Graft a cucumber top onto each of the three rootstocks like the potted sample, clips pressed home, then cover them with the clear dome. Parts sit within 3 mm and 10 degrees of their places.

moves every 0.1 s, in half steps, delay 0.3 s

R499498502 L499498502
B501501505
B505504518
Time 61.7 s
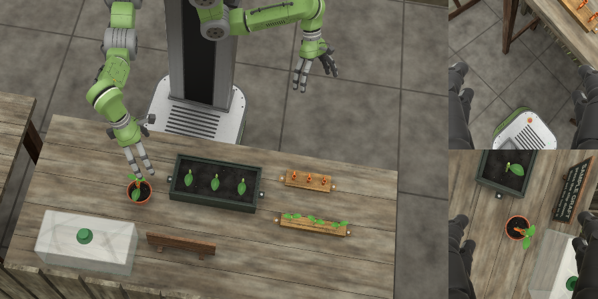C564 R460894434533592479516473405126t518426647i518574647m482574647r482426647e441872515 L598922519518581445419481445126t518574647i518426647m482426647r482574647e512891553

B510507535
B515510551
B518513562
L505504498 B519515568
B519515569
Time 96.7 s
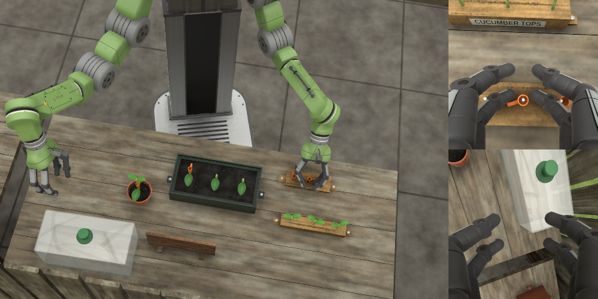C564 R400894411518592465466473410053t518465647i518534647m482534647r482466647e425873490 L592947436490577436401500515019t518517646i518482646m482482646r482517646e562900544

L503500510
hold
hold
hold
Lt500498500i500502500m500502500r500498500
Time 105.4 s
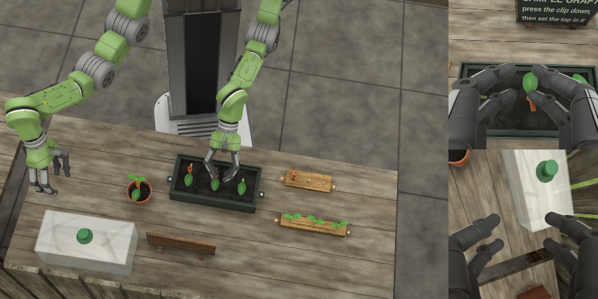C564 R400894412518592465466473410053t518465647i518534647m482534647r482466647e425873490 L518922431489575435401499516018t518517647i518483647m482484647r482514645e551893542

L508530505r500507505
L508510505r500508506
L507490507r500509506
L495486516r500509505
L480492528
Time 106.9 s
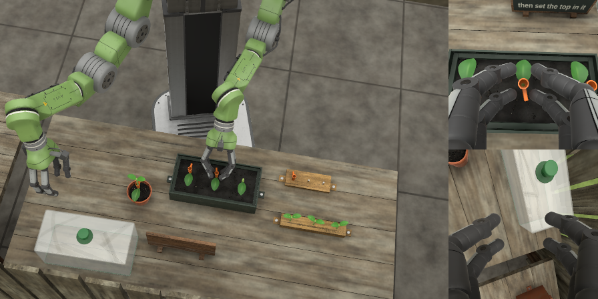C564 R401894411518592466466473410053t518465647i518534647m482534647r482466647e425873490 L515927435490576436401500516016t518516647i518484647m482484647r482516647e552894545

Lt500495500i500506500m500505500r500495500
hold
Lt500495500i500506500m500505500r500495500
Lt500495500i500506500m500505500r500495500
Lt500495500i500506500m500505500r500500499
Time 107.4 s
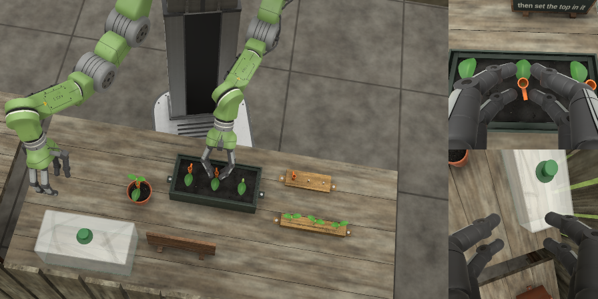C564 R400894411518592465466473410053t518465647i518534647m482534647r482466647e425873490 L515927435490576436401500516011t518514647i518486647m482486647r482514647e552894545

Lt500495500i500506500m500505500r500500499
L502496502t500498500i500502500m500503500r500498500
L502492502t500499499i500502498m500501499r500496499
L502490502m500501499
hold
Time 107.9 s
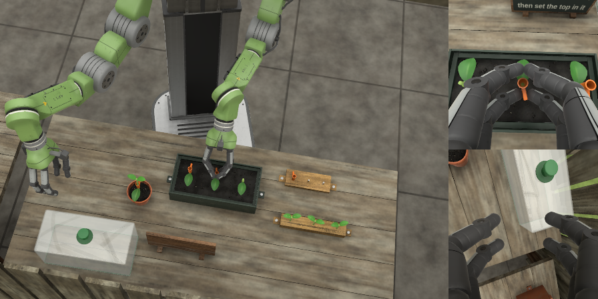C564 R400894411518592465466473410053t518465647i518534647m482534647r482466647e425873490 L515927435490576436401500516000t518507647i518493648m482492647r482512646e552894545

Li500502499
L502496502
hold
Li500501499m500500499r500497499
L502498504t500504500i500497500m500496500r500500499
L503494510t500508500i500491500m500492500r500504500
L504488520t500510500i500489500m500491500r500506499
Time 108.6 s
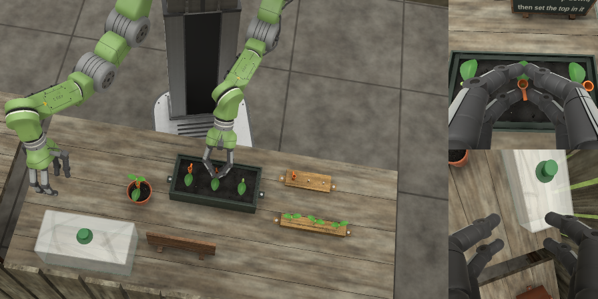C564 R400894411518592465466473410053t518465647i518534647m482534647r482466647e425873490 L515926435490576436401500516000t518507646i518493646m482492647r482512647e552894545

L518484532m500493500r500506500
L543480542r500503500
L571486540
L595498522
L610512505
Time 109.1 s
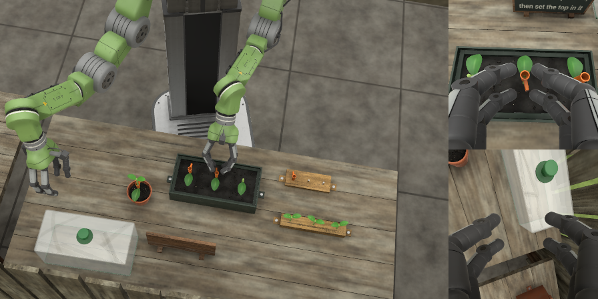C564 R400894411518592465466473410053t518465647i518534647m482534647r482466647e425873490 L518923440490576436401500516018t518517646i518483646m482484646r482517646e553894548

L617514497
L617516497
L614514499
L614514501
L614512501
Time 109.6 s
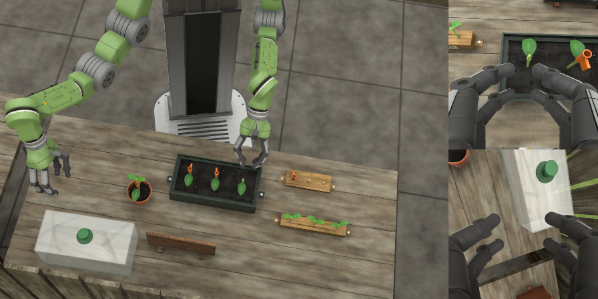C564 R401894411518592465466473410053t518465647i518534647m482534647r482466647e425873490 L544924443489576436401499516020t518518646i518482646m482482646r482518646e556894558

Re500498498 L610522499e504512474
L600538500
L576554500
L538558501
L510548503
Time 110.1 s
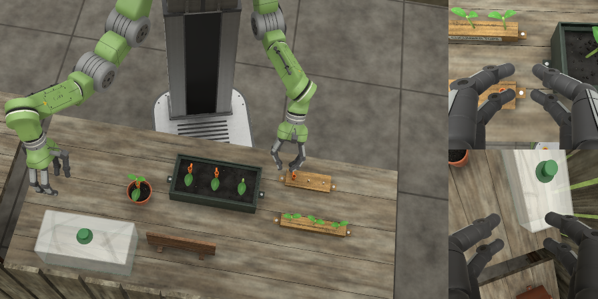C564 R400894411518592465466473410053t518465647i518534647m482534647r482466647e425873490 L573930443489576436401499516020t518518646i518482646m482482646r482518646e556895556

L500524504
L500504502
hold
hold
L500512500500490500500t500495500i500504500m500504500r500495500
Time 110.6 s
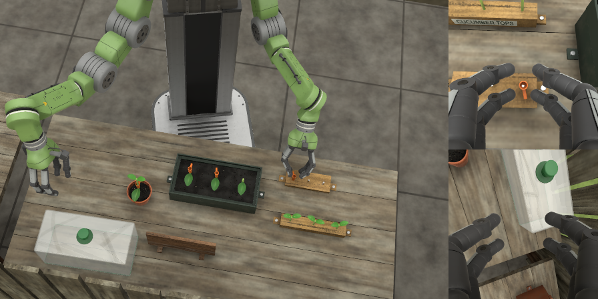C564 R400894411518592465466473410053t518465647i518534647m482534647r482466647e425873490 L580940443490576436401500516020t518518646i518482646m482482646r482518646e557898554

L500526500500480500500
L498532502500476500500i500504500m500504500r500495500
L498528500500478498500t500495500i500504500m500505500r500495500
L498516502500486498500i500504500r500495500
L500506502500494500500t500495500i500504500m500505500r500495500
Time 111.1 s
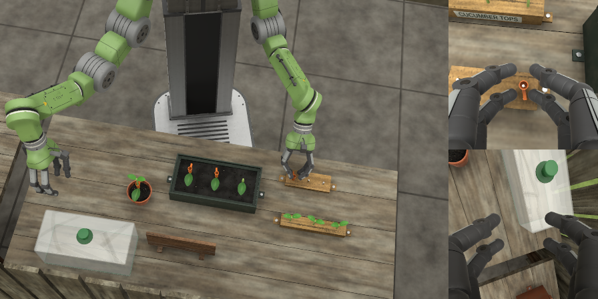C564 R401894411518592465466473410053t518465647i518534647m482534647r482466647e425873490 L580944442495576436400500507013t518514646i518485646m482485646r482514647e556898555

Lt500495500i500504500m500505500r500495500
Lt500495500i500504500m500505500r500495500
L502496502i500504500m500499500r500500499
L502482502i500505500m500499499r500500499
L502462502i500501499m500504498r500496498
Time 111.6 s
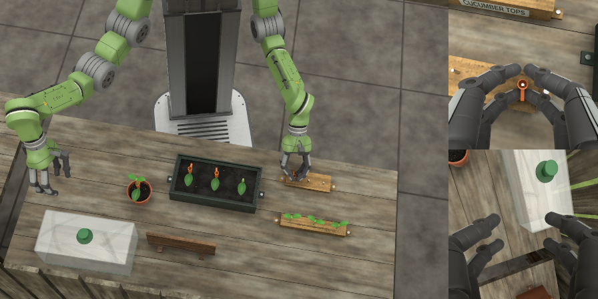C564 R400894411518592465466473410053t518465647i518534647m482534647r482466647e425873490 L580947442502577436400500498001t518507646i518490646m482490647r482509647e556899556

L500438502t500491496i500512494m500516494r500484494
L496424502t500496498i500504498m500508498r500492498
L480424504500502500500i500504498
L457434507500504500500
L433450507500508500500r500493497
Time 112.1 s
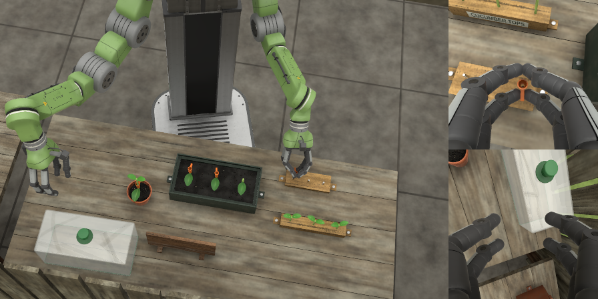C564 R400894411518592465466473410053t518465647i518534647m482534647r482466647e425873490 L580937442502577436400500498000t518504646i518493646m482491647r482507647e556897556

L415466509500512502500
L405478510500514502500t500498498i500504498
L403484510500514500500
L405484510500512500500
L407486513500512502500t500497499i500503499
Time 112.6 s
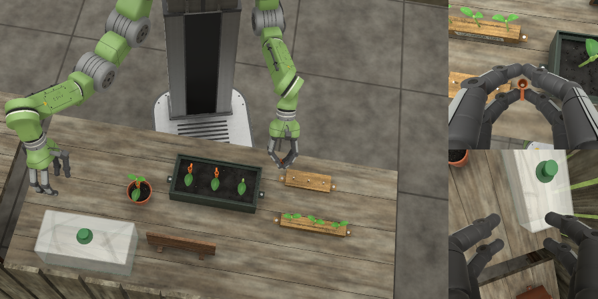C564 R400894411518592465466473410053t518465647i518534647m482534647r482466647e425873490 L563924444498577436400500504000t518505646i518492646m482491647r482508647e556894558

L425488510500510502500
L447490506500508502500
Re500498500 L474496504e501506492
Lt500498499
hold
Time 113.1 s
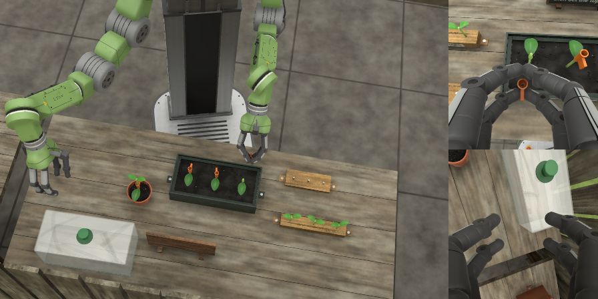C564 R400894411518592465466473410053t518465647i518534647m482534647r482466647e425873490 L540920446492577436401501514000t518505646i518492646m482491647r482508647e557892560

hold
hold
L500496480500502500500
L498496456
L495500441500502500500
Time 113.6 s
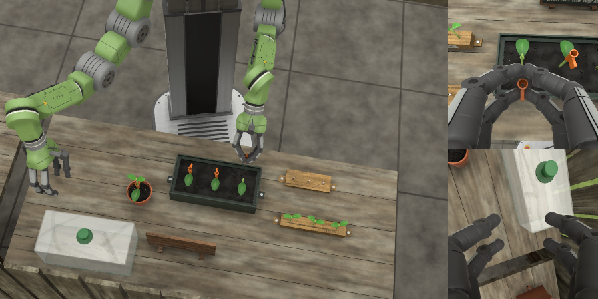C564 R400894411518592465466473410053t518465647i518534647m482534647r482466647e425873490 L538920446490577436401500515000t518505646i518492646m482491647r482508647e557893559

L494508445
L495510463
L497512482
L500514496
L502514500
